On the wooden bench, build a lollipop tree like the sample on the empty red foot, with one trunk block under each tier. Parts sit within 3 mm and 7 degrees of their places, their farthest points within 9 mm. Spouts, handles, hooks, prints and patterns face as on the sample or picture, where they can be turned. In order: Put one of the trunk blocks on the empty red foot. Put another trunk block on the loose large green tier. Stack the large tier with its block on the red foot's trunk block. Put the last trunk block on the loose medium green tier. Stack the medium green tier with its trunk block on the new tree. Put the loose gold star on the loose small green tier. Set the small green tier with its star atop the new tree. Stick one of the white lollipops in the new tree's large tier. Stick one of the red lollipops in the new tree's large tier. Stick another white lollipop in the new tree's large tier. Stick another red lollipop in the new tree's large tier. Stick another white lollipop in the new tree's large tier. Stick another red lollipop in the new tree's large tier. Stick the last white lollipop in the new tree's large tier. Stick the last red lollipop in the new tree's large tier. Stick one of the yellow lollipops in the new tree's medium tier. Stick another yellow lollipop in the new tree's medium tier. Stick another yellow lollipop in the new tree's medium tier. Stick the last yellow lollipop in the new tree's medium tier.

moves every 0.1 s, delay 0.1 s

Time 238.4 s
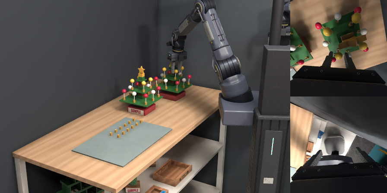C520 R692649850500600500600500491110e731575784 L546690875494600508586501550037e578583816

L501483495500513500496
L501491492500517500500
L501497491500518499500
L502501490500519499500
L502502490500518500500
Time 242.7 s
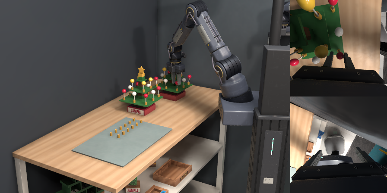C520 R692649850500600500600500491110e731575784 L547706864508599507567500426033e566588815

hold
hold
hold
L502499498500499500504
L502498497
L502491497
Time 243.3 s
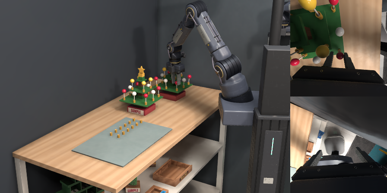C520 R692649850500600500600500492110e731575784 L546706864508599507568500426033e566588815

L501482499
L501477500500494501500
L501476500500487501496
L501479500500483500500
L501484500500481500500
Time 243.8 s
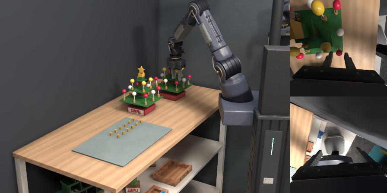C520 R692649850500600500600500491110e731575784 L547698864506600507574500433037e569584810

L501486501500481500500
L502487501500480500500
L502487502500481500500
L503487502500481500500
L503488502500481500500
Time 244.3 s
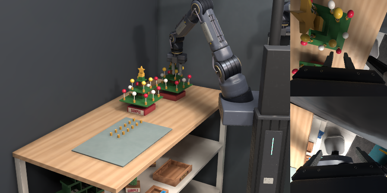C520 R692649850500600500600500491110e731575784 L547690864504600509592500461033e572581806

L504488503500481500500
L505489504500481500500
L506489505500481500500
L506491506500480500500
L506492506500480500500
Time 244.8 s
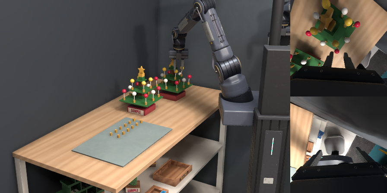C520 R692649850500600500600500492110e731575784 L549685867501600510600500494033e575579804

L508494507500480500500
L508494508500481500500
L508496508500481500500e508499507
L508497508500481500500
L509500508501480500500
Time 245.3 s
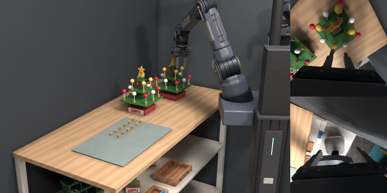C520 R692649850500600500600500492110e731575784 L553682871497600509596500529033e578579805

L508502507501480501500
L508506506500481500500
L507507505500481500500
L505509504500481500500
L504510502500480500500
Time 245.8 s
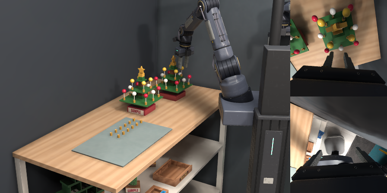C520 R692649850500600500600500491110e731575784 L557684875494600508581500559033e581579810

L503511502500481500500
L502511501500481500500
L502512500500481500500
L501512500500480500500
L501513500500481500500
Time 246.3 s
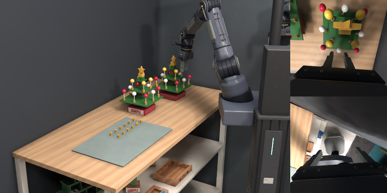C520 R692649850500600500600500492110e731575784 L558690876492600505555500583033e584581817

L501514500501482500500
L501515499501486500500
L501514499500491500500
L500509499
hold
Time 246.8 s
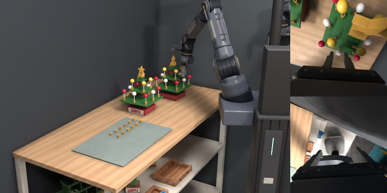C520 R692649850500600500600500491110e731575784 L558697876491600503531500595033e587584824

hold
hold
hold
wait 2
L502507500
L503515500
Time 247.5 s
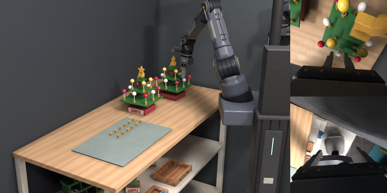C520 R692649850500600500600500491110e731575784 L558699876491600503530500595033e587584825

L503518500
L501515500
L501508500
L501502500
L501499501
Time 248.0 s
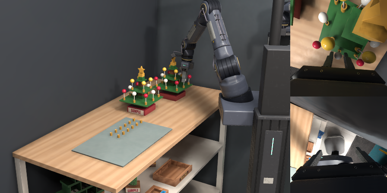C520 R692649850500600500600500491110e731575784 L559706877491600502530500595033e587588830

L501499501
L501499501
L501499501
L501499501
hold
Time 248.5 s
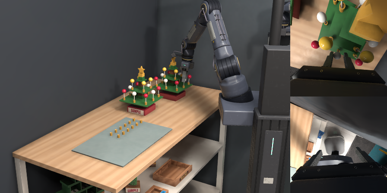C520 R692649850500600500600500492110e731575784 L559706878491600503530500595033e587588830

L502499500
L502499500
L501499500
hold
hold
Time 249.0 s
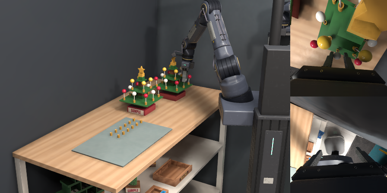C520 R692649850500600500600500492110e731575784 L560706879491600503530500595033e588588830

hold
L500500498500500501504
L500498497
L500491497
L500481498
L500471500500505500500
L499465502500511501500
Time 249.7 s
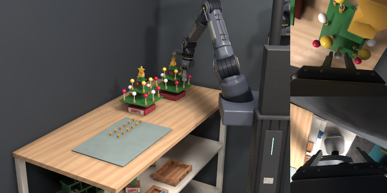C520 R692649850500600500600500491110e731575784 L560702878490599502530501595037e588586828

L499467504499515502500
L499472505498517502500
L499475508498519502500
L498477509498519502500
L497478512499519502500
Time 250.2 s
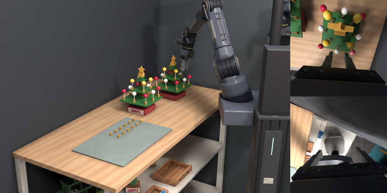C520 R692649850500600500600500491110e731575784 L559687880488599503554503584037e587582819

L497479513499519502500
L497480515498519502500
L497481516498518502500
L497483518499518502500
L497484519499519502500
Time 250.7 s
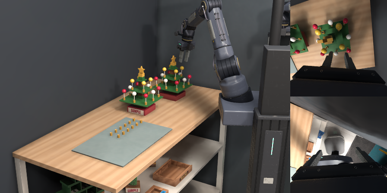C520 R692649850500600500600500491110e731575784 L558677888486599505578508562037e586582819

L496487520499519503500
L496490521499518503500
L496499520498518502500
L497508518498519502500
L497517514499519502500
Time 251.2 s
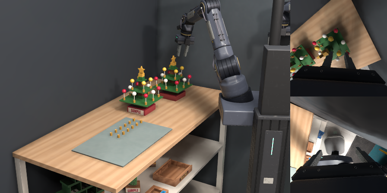C520 R692649850500600500600500492110e731575784 L556672899484598507594513533037e585585824

L498520510499518502500
L499522506499518502500
L500524504499519503500
L500524503499519503500
L500525502499519502500
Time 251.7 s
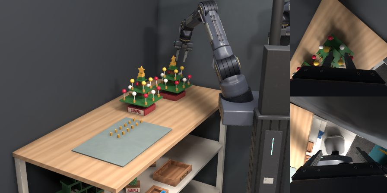C520 R692649850500600500600500492110e731575784 L555682904483598510599517500037e583590830

L500526502499518502500
L500527500499516502500
L501524500499510501500
L500517499500504500500
L501509499500501500500
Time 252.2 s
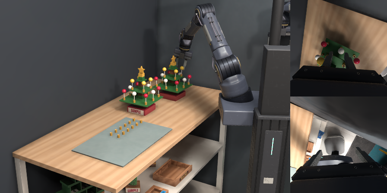C520 R692649850500600500600500492110e731575784 L555695905483598512594520473037e580594835

hold
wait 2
L500499499
hold
L499499499
hold
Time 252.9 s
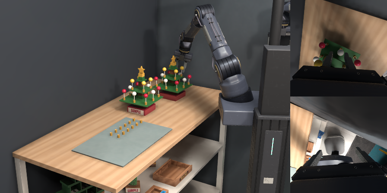C520 R692649850500600500600500492110e731575784 L555698905483598513594520471037e580595836

hold
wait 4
L500507500
L500515500500501500500
L501518500
L501514499
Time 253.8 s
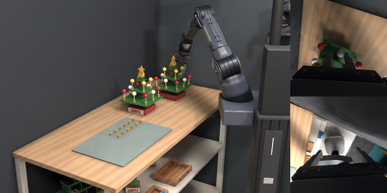C520 R692649850500600500600500492110e731575784 L554702906483598513593520470037e580597838

L500508499
L498502499
L498499500
hold
L499499500
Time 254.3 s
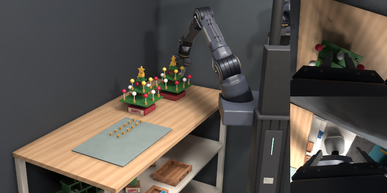C520 R692649850500600500600500492110e731575784 L554706906483598513593520470037e579599839

hold
L499499500
L499499500
L499499501
L499498501
